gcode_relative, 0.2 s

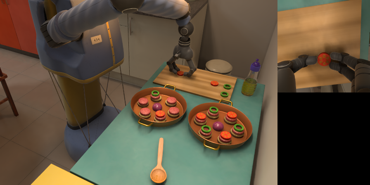R 592 160 14, 0 0 -100, -100 0 0, 33, tips 0 -29 158, 15 27 160, -15 26 160. Base. Camera 1136 -894 729, -51 63 -59, 78 62 0

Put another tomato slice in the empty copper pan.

G91 G1 X0.0 Y0.0 Z0.0 A0.0 B0.0 C0.0 S28.9
M100 (thumb) 0.0 1.5 -0.9
M100 (index) 0.0 -1.4 -1.2
M100 (middle) 0.0 -1.7 -0.8
